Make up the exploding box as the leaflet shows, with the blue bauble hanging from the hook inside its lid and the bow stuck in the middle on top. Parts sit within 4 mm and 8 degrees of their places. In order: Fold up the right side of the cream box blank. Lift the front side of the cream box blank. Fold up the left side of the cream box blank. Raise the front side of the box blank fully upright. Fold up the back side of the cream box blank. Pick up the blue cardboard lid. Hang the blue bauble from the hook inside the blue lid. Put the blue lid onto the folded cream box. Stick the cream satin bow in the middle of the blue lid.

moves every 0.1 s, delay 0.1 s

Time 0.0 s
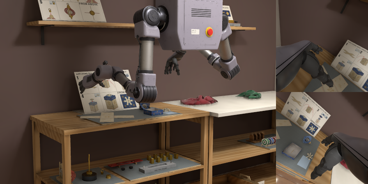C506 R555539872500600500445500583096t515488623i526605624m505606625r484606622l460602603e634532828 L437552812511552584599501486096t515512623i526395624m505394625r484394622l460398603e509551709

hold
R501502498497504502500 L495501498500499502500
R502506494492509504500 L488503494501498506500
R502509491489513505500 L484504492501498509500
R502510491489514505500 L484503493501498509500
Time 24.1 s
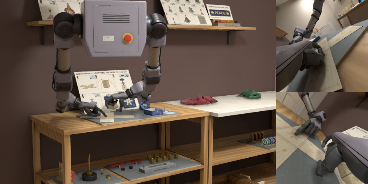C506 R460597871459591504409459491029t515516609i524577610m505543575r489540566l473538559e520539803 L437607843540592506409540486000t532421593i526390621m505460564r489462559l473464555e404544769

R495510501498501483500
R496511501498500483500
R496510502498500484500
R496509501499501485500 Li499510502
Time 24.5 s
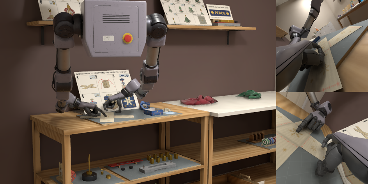C506 R459601872480598501402481493029t515516609i524577610m505543575r489540566l473538559e516537805 L437607843540592506409540486000t533421593i527389621m505460564r489462559l473464555e404544769

R497505500499501490500
R499503499
Li499511503
Lt499507507i499509503
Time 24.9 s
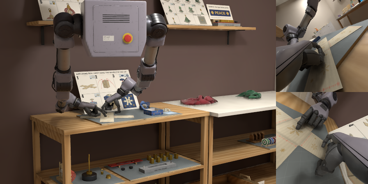C506 R458604872495600500400495494029t516516608i524577610m505543575r489540566l473538559e513534807 L437607843539592506409540486000t533421593i526390621m505460564r489462559l473464555e404544769

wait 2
R496502498 Li499510504
R493502498
R492502498 Li499511504
R494501498
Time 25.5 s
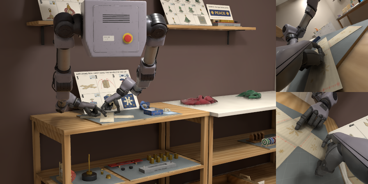C506 R457604872495600500400495494029t516516608i524577610m505543575r489540566l473538559e512534808 L437607843539592506409540486000t533421593i527389621m505460564r489462559l473464555e404544769

R496500498503500501500
R498497497505500501500
R499495496507500501500
R499492497509499501500
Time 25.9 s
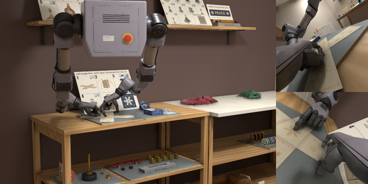C506 R455603872495600504400495494030t515515609i524577610m505543575r489540566l473538559e511536805 L437607843540592506409540486000t533422593i526390621m505460564r489462559l473464555e404544769

R499491496511499501500t500501499
R499490495512500502500
R499490494513500502500 Lt499506506
R499490494512500501500
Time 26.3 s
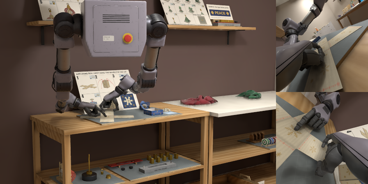C506 R455599871494598519400495493030t515515609i524577610m505543575r489540566l473538559e513544795 L437607843540592506409540486000t533422593i526390621m505460564r489462559l473464555e404544769

R499493496508500501500t501502499
R499498498502500501500
R499505502494499500500
R499510504488499500500
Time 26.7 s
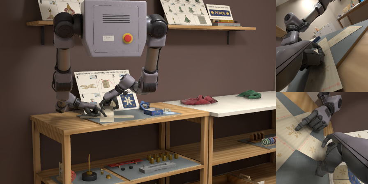C506 R455596871493595530400495493030t515515609i524577610m505543575r489540566l473538559e514548789 L437607843540592506409540486000t532422593i526390621m505460564r489462559l473464555e404544769

R501512505486500499500
R504512504485500500500t500499500
R507509503486500504500
R509506502488499508500
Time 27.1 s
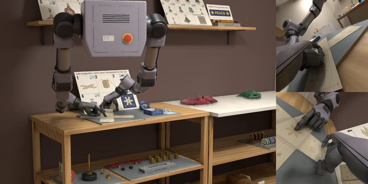C506 R456601872493599511400494493028t516517608i524577610m505543575r489540566l473538559e513540800 L437607843540592506409540486000t532421593i526390621m505460564r489462559l473464555e404544769

R506504500492499509500
R501502500497500507500
R496502499500501504500
R493502498 Lt500505506
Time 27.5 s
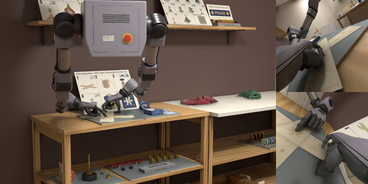C506 R457603872482598499402482494029t516516608i524577610m505543575r489540566l473538559e514534808 L437607843540592506409540486000t532422593i526390621m505460564r489462559l473464555e404544769

R492501497500500503500t499500501 Li499510503
R494499498500500505500
R497496498500500507500
R498493498500500508500t499501500
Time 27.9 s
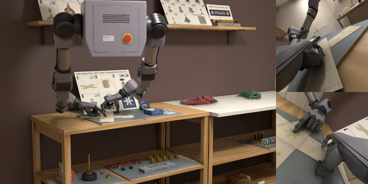C506 R455602872478598499403478494030t516515609i524577610m505543575r489540566l473538559e514534808 L437607843540592506409540486000t532422594i526390621m505460564r489462559l473464555e403544769

R498491497503499507500
R498492496507499506500t500503499
R499493495509500505500
R499493495509500505500
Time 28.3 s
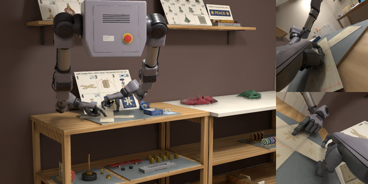C506 R455599872468595503405469492031t515514609i524577610m505543575r489540566l473538559e516538804 L437607843540592506409540486000t533422594i526390621m505460564r489462559l473464555e403544769

R499490494510499507500t500503499 Lt500505505
R499488492511499508500
R499487490512499506500t501504498
R499487488512499503500
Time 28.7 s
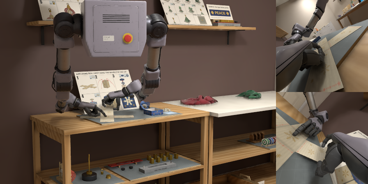C506 R455594870460590517409462486030t515515609i524577610m505543575r489540566l473538559e518544796 L437607843540592506409540486000t533422594i526390621m505460564r489462559l473464555e403544769

R498487487512500501500
R498489487511500501500
R498494491
R498499496
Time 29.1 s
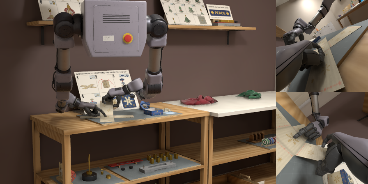C506 R455589866458585532409463479028t515517608i524577610m505543575r489540566l473538559e521550785 L437607843540592506410540486000t533422594i526390621m505460564r489462559l473464555e403544769

R497506504494500500500t501501500
R497512510488500500500 Li499509502
R497514511486500499500t502500500
R497515509487500497500
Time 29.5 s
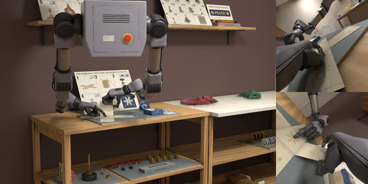C506 R455591868458587526410461482028t515517608i524577610m505543575r489540566l473538559e520548789 L437607843540592506410540486000t533422594i526390621m505460564r489462559l473464555e403544769

R499513506490500498500 Li499510503
R502509503491500501500t501500500 Li499509503
R510506502491500501500 Lt499504505
R516503502492500499500t500500501 Li499511503
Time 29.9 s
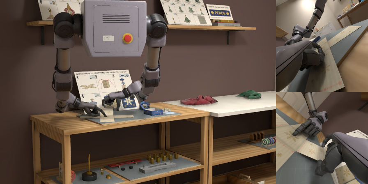C506 R455596871458590511409460488028t516517608i524577610m505543575r489540566l473538559e518542800 L437607843539592506409540486000t533421593i526390621m505460564r489462559l473464555e404544769

R513501501495500499500t499499501 Li499511504
hold
Li499511504
hold
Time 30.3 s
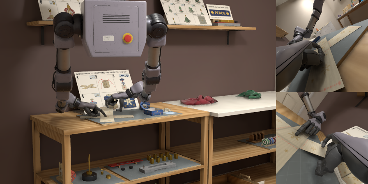C506 R460597871459591504409459491029t516516609i524577610m505543575r489540566l473538559e520539803 L437607843540592506409540486000t532421593i526390621m505460564r489462559l473464555e404544769

Lt500505505
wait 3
R515487494498500493500
R530475488496501486500 Lt500505506
R538476481497501484500
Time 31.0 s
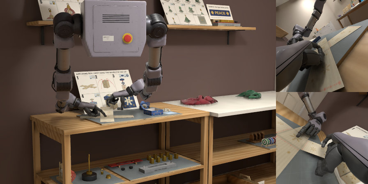C506 R464593870466594503406466492029t515516609i524577610m505543575r489540566l473538559e521541801 L437607843540592506410540486000t532421593i526390621m505460564r489462559l473464555e404544769

R538483474497500486500
R539492468498500488500 Li499510503
R537501465498500491500 Lt500506505
R533510463499499492500
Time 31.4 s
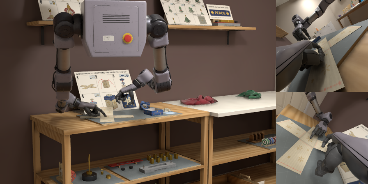C506 R481587859485599501401485494029t515516609i524577610m505543575r489540566l473538559e534547790 L437607843540592506410540486000t533421594i526390621m505460564r489462559l473464555e403544769

R528518465500499493500
R516530475500499495500
R504538486499498497500
R497532494
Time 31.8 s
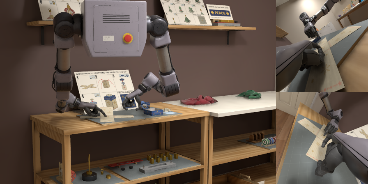C506 R491597846494600500400494493029t515516609i524577610m505543575r489540566l473538559e543551778 L437607843540592506410540486000t532422594i526390621m505460564r489462559l473464555e403544769

R497519498500500499500
R499509499 Lt500505506i499509503
hold
hold
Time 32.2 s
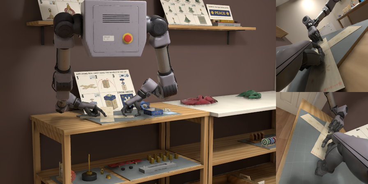C506 R490604846495600500400495492029t516516608i524577610m505543575r489540566l473538559e540552777 L437607843540592506410540486000t533422594i526390621m505460564r489462559l473464555e404544769

Lt500505505
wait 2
R496502498
R493502498
R492502498
R494502498
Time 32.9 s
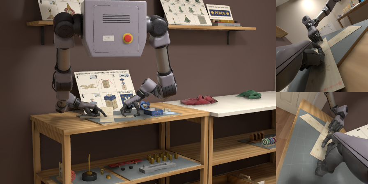C506 R489604846495600500400495492029t516516608i524577610m505543575r489540566l473538559e539552777 L437607843540592506410540486000t533422593i526390621m505460564r489462559l473464555e403544769

R496498498
R498494498 Li499509503
R499489498500500501500
R498486499
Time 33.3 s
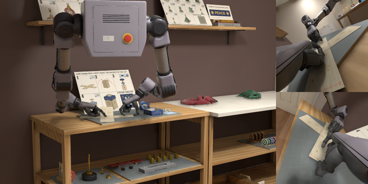C506 R487602845495600500400495492030t515515609i524577610m505543575r489540566l473538559e539553777 L437607843540592506410540486000t533421593i526390621m505460564r489462559l473464555e403544769

R496483499499500502500
R494479498t500502499
R492476498500500501500
R488475498500500501500
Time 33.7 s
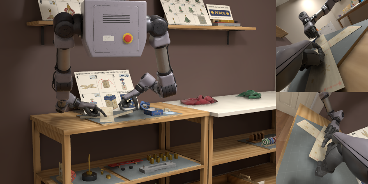C506 R486594845493600500401493492030t515515609i524577610m505543575r489540566l473538559e539552777 L437607843540592506410540486000t533422593i526390621m505460564r489462559l473464555e403544769

R484476498500500502500
R483478498499500502500
R488486498
R496498499t501502500 Lt500504505i499508502
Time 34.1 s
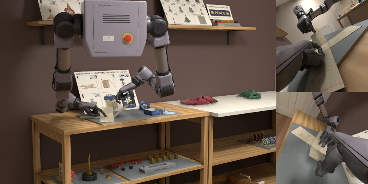C506 R480583845491600500401491492030t515515608i524577610m505543575r489540566l473538559e537552778 L437607843540592506410540486000t533422593i526390621m505460564r489462559l473464555e403544769

R505509499
R512517500
R515522499500500500500t500502500
R513522499 Li499509503
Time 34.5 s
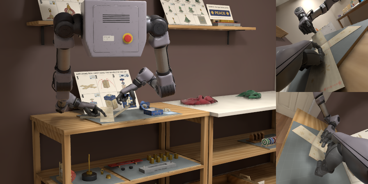C506 R483587845491600499401491492029t516516608i524577610m505543575r489540566l473538559e538552778 L437607843540592506409540486000t533421593i526390621m505460564r489462559l473464555e403544769

R511518500
R511514500t500502500
R513510500t500501500 Lt501505505
R513506500t500499500
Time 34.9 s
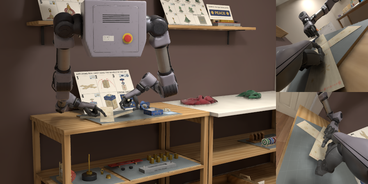C506 R488594845491600499401491492028t516517608i524577610m505543575r489540566l473538559e541552777 L437608843540592506409540486000t532421593i527389621m505460564r489462559l473464555e403544769

R508502500
R503501499 Lt500506506i499510504
hold
hold
R500485486
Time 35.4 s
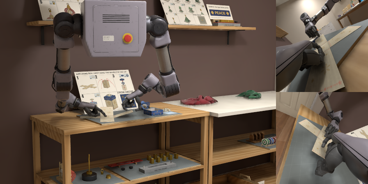C506 R491595845491600500401491492029t516516608i524577610m505543575r489540566l473538559e543552777 L437607843540592506409540486000t533421593i526390621m505460564r489462559l473464555e403544769

R498472472500501500500
R492476463500502499500
R485486459 Li499509503
R479496457499500499500
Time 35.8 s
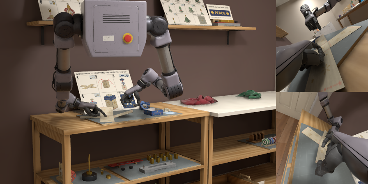C506 R488586834492600501400492494029t516516608i524577610m505543575r489540566l473538559e547553769 L437607843540591506410540486000t533422594i526390622m505460564r489462559l473464555e403544769

R476502457499500499500
R474507460499500499500
R472511463
R469517472500499499500
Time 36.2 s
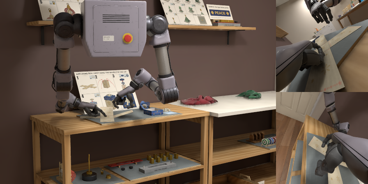C506 R478588816494600500400494494029t516516608i524577610m505543575r489540566l473538559e540557754 L437607843540591506410540486000t533421594i526390622m505460564r489462559l473464555e403544769

R467523480 Li499508502
R471529489500498500500
R480531495
R488525498
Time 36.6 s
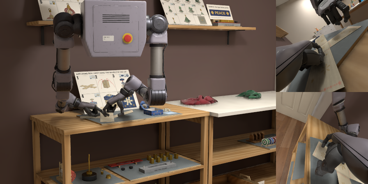C506 R465598809495600500400495492029t516516608i524577610m505543575r489540566l473538559e524559743 L437607843540592506409540486000t533421593i526390621m505460564r489462559l473464555e404544769

R495515498 Li499509503
R499507499
R500503499
hold
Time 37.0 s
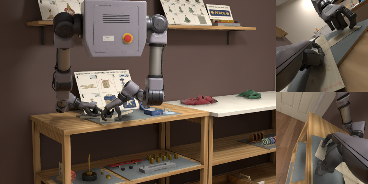C506 R463604809495600500400495492029t516516608i524577610m505543575r489540566l473538559e520558742 L437607843540592506409540486000t533421593i526390621m505460564r489462559l473464555e403544769

hold
R497502498
R494502498
R493502498t499500501
R494502498499500501500
R496499499497500500500
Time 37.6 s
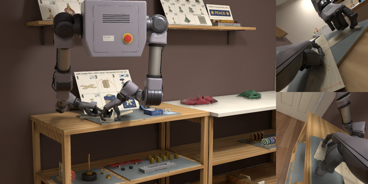C506 R461604809495600500400495492029t516516608i524577610m505543575r489540566l473538559e518558742 L437607843540592506409540486000t533421593i526390621m505460564r489462559l473464555e403544769

R497496499494500500500
R498493500492500500500
R499490502491500500500
R498487503489500500500t500503499
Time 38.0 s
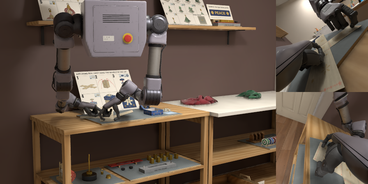C506 R460602808496600493400495492031t515514610i524577610m505543575r489540566l473538559e517559745 L437607843540592506409540486000t533422594i526390621m505460564r489462559l473464555e403544769

R498486503488500499500
R498485505487500499500t500504498
R498485506487500499500
R498490504492500500500
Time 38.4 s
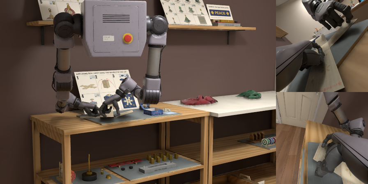C506 R460597809497597476400495493031t515514610i524577610m505543575r489540566l473538559e517558754 L437607843540592506409540486000t532422594i526390621m505460564r489462559l473464555e403544769

R498497500498500500500t499504498
R499506496505500501500
R499513494512500502500t499504498
R501515493515500501500t499504498
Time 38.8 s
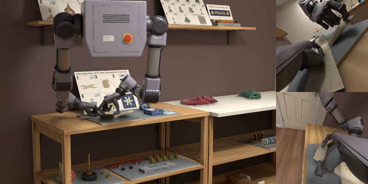C506 R460595810497596473400495493030t516515609i524577610m505543575r489540566l473538559e517558756 L437607844540592506409540486000t532422594i526390621m505460564r489462559l473464555e403544769

R503514494515500502500 Li499508503
R505512496513500506500t499503498
R507509497511500510500
R505506498507500510500
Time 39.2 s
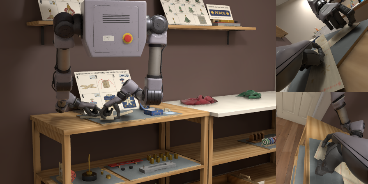C506 R461602808492599493401492492027t515518607i524577610m505543575r489540566l473538559e520559745 L437607843540592506409540486000t532421594i526390621m505460564r489462559l473464555e403544769

R502504499502500508500t500498501
R496502499t500497502
R493501499t500497502 Lt501505505
R493500498500500502500t500497502
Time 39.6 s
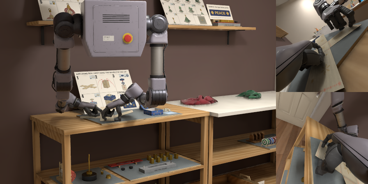C506 R461603809481598499402481491027t516518607i524577610m505543575r489540566l473538559e524559742 L437607843540592506409540486000t533422594i526390621m505460564r489462559l473464555e403544769

R495498498499500505500
R497494498499500507500
R498490499498500509500t499501500
R499489500495501507500t499502499
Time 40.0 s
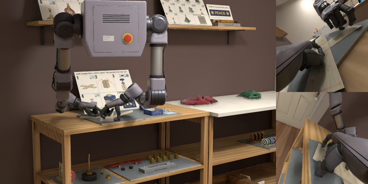C506 R459601809476597498403476492032t516513610i524577610m505543575r489540566l473538559e524559742 L437607844540592506409540486000t533422594i526390621m505460564r489462559l473464555e403544769

R499490502492501505500t499503498
R498491502491500504500
R498491503490500504500t499504498
R499486505489501505500
